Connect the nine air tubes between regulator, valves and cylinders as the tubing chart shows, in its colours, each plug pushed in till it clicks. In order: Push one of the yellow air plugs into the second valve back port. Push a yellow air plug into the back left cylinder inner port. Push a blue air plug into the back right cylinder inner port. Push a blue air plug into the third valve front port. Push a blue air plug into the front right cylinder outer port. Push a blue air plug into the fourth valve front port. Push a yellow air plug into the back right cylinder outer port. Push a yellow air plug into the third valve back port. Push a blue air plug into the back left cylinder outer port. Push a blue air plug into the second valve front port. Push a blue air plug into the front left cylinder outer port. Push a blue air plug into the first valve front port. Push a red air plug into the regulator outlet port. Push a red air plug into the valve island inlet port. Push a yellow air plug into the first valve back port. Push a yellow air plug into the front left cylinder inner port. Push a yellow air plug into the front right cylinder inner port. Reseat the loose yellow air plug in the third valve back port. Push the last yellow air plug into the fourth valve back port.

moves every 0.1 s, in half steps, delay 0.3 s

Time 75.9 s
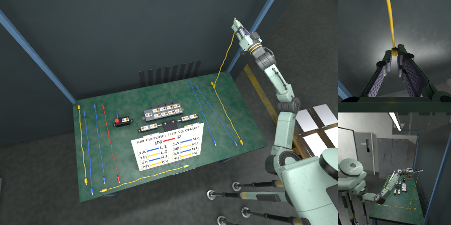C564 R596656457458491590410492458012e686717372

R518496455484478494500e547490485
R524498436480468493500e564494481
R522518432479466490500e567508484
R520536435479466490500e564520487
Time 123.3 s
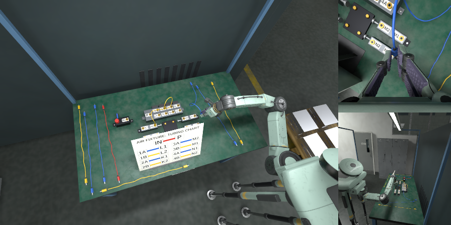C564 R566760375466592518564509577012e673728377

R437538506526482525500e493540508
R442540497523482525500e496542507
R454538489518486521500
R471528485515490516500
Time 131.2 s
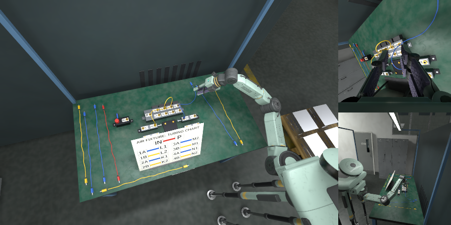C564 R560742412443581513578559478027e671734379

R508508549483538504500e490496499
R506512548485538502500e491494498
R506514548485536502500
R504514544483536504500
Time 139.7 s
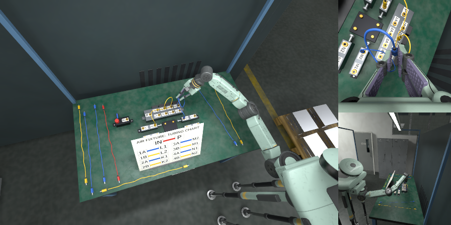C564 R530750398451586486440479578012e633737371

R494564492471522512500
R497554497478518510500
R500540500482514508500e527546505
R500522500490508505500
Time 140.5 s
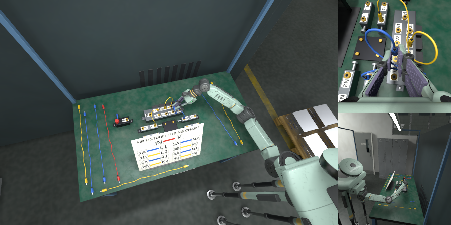C564 R526771392435571473465504594012e643762375

hold
R502520501
R502540501500502500500
R502542501
R503528500
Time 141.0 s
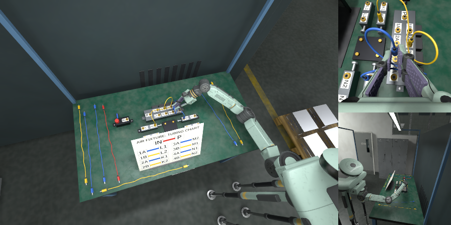C564 R526771392435571473465504594012e643762375

R502518501
R500518500
R500518500
R500518500
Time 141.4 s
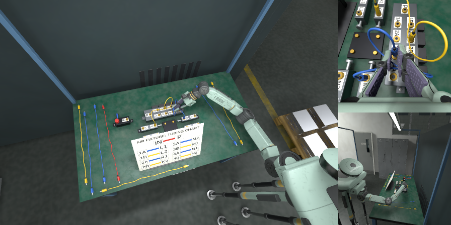C564 R526778392435571473466504594012e644766375

R500516500498500499500
hold
hold
R500514500
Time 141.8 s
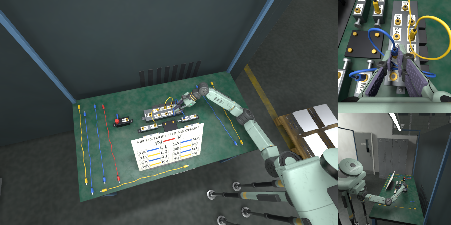C564 R526780392434570474466503594012e645769375

R500520500
R500526500
R498530499
R498530499
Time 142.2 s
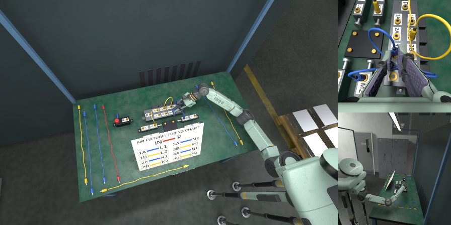C564 R526781392433570473466504594012e645769375

hold
hold
R500514500
R498508499
R498502499
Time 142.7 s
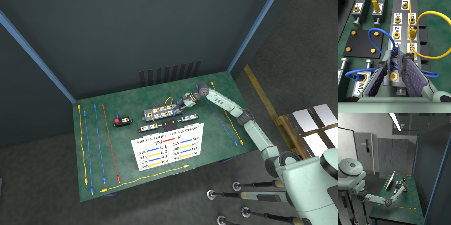C564 R527782392433569473466503594012e645771374

R498498499
hold
hold
R501498498
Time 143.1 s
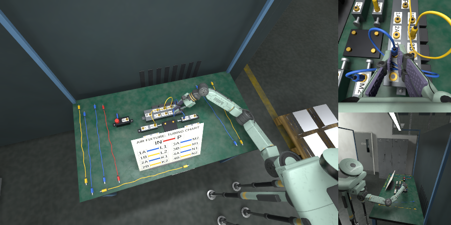C564 R526782392434570473466504594012e644769375

R501498498500500500512
hold
hold
hold
hold
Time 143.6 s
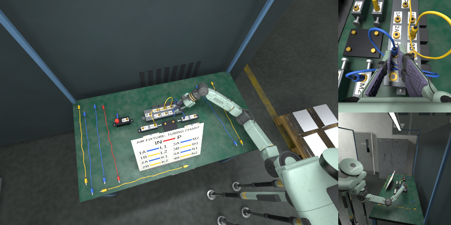C564 R526782392435571473466504594014e644769375

hold
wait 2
R509490505e509490505
R519476509500500500503
R531454513
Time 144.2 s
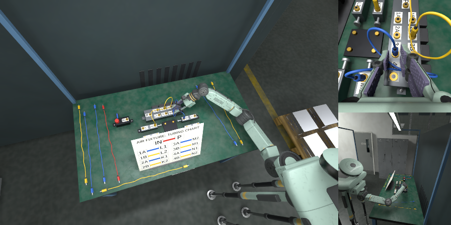C564 R526782392435571473466504594024e644769375

R535440515500496500500
R529442512506484500500
R516452506511470496500
R513464498514464496500
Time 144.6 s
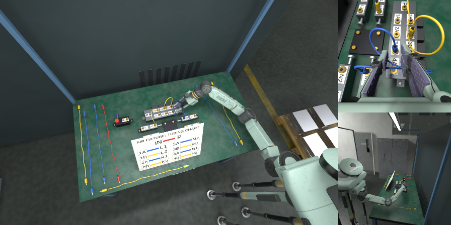C564 R531775394434571473466504594027e647767376

R521468491515462498500
R529474488514464499500
R530480487514464499500
R530486487514462499500e498472499
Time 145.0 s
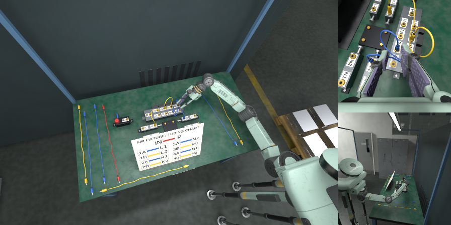C564 R536765395443575465444496583027e643756376

R532486485516462500500
R532488485514464502500
R533490484514462502500
R533490484514462502500
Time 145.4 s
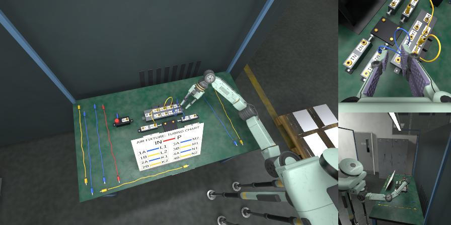C564 R543761392453579460424488564027e642751376

R534490482515462505500
R534492482513462506500e512488505
R534494482512462505500e520482504
R531494482512464505500e522474506
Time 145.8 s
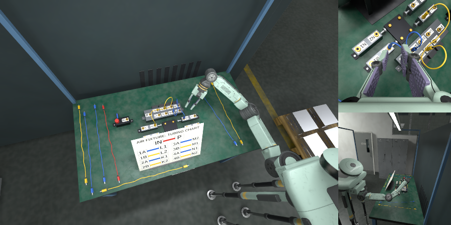C564 R549759388462582457411480541027e643749376

R533494481513462506500e527474505
R534496482512462508500e529470507
R534498482510464506500e527474505
R533498481509464508500e534474503
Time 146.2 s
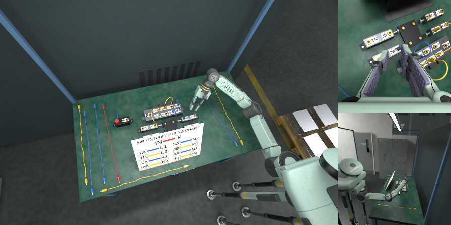C564 R555758385470584456405475517027e647746377

R534498479511462509500e531478503
R533498481511462509500e527476502
R533498481508462509500e528482501
R534500479508462509500e524486503
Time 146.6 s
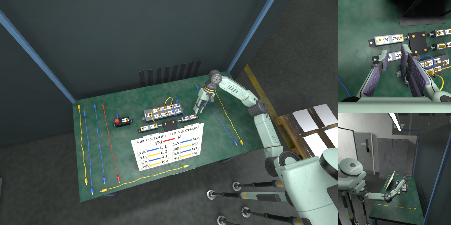C564 R563757380477587456407468485027e655740378

R536498481508464509500e531482501
R534498479506464511500e531486501
R534500479506462511500e533486499
R534502479506462511500e530486499
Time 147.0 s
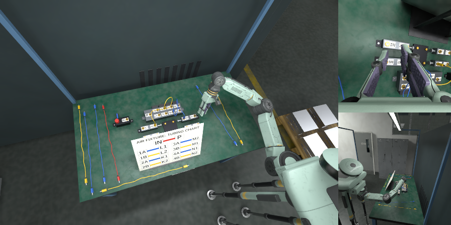C564 R569757377483588456415464461027e660737379

R534502479505462512500e528494501
R535502478505462512500e528500501
R534502479505462512500e531488498
R534502479504462511500e528494498
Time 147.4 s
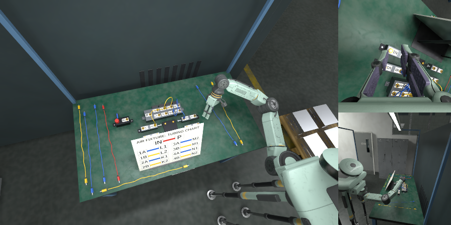C564 R578757372487589456435459436027e668734379

R535502478502462513500e526506501
R534504479502462513500e528496498
R535504478502462513500e532490496
R535504478501462511500e528502498
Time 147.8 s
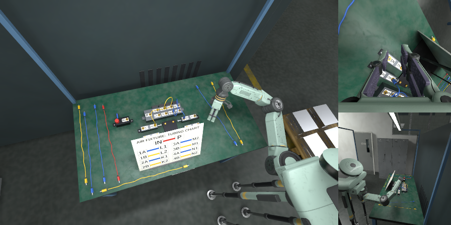C564 R584758368491589456455457422027e673733379

R534504479499464513500e523516501
R534506479499462513500e530500497
R535506478499462513500e531496495
R535506478498464514500e525510498
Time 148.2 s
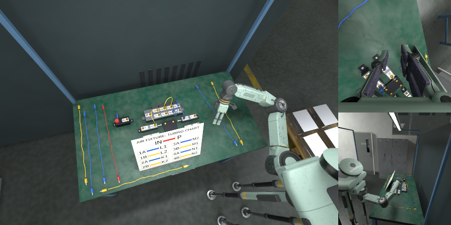C564 R592759362495589455486455412027e680734378

R534506479497462513500e525510498
R536508481497462513500e525500495
R534508479497464513500e524508497
R534510479494462513500e523516498
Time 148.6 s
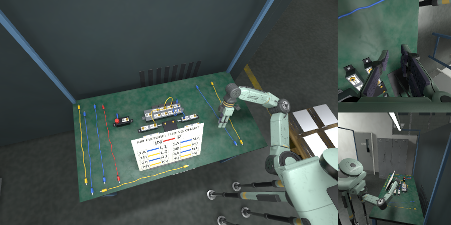C564 R599760358498589454515454412027e686734378

R533508481494462513500e522502496
R533510481494462513500e522504496
R536510481492464512500e521500494
R534512482491464511500e521500494
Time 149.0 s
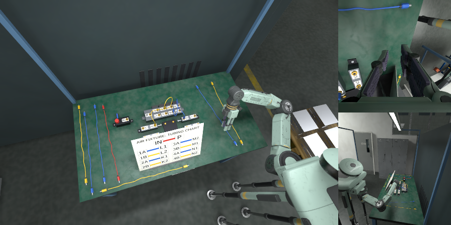C564 R606762354502587451542455421027e691736377

R533512481491464511500e517506496
R531512482491462511500e514500496
R531514482491462511500e513506498
R531514482489462509500e510504498
